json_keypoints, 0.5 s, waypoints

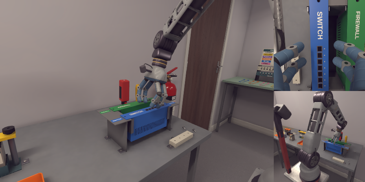R 756 1 167, 0 29 -96, 100 0 0, 56, tips 18 -36 146, 18 36 147, -18 36 146, -18 -36 146. Base. Camera 336 412 377, 74 -61 -27, -63 -78 3
{"arm": {"points": [755.8, -34.3, 282.0, 717.8, 0.6, 167.1, 794.0, 0.9, 167.3], "thumb": [18.1, -36.3, 146.2], "index": [18.4, 35.9, 146.5], "middle": [-18.4, 35.8, 146.3], "ring": [-18.4, -35.9, 146.5]}, "base": [0.0, 0.0, 0.000]}

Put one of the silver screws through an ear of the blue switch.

{"arm": {"points": [755.6, -34.2, 283.2, 698.7, 0.7, 168.5, 812.0, 1.2, 168.5], "thumb": [18.1, -60.7, 149.3], "index": [18.4, 60.3, 148.7], "middle": [-18.4, 60.2, 148.5], "ring": [-18.4, -60.3, 148.7]}, "base": [0.0, -0.2, 0.000]}
